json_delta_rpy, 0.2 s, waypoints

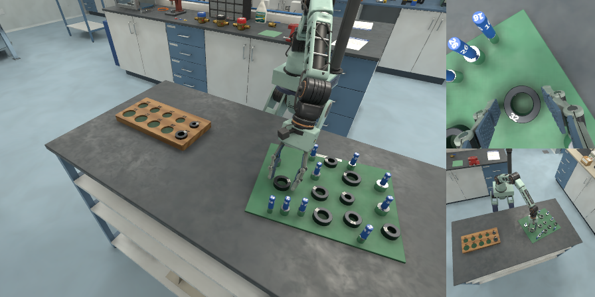R 653 295 41, 31 2 -95, 7 -100 0, 67. Base. Camera 1169 498 617, -57 -50 -65, -66 75 -1

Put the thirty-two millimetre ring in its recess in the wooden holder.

{"arm": {"position": {"x": -0.3, "y": -1.1, "z": 0.2}, "grip": 0.32}, "base": {"forward": 0.1, "left": 0.6, "turn_left": 0.0}}
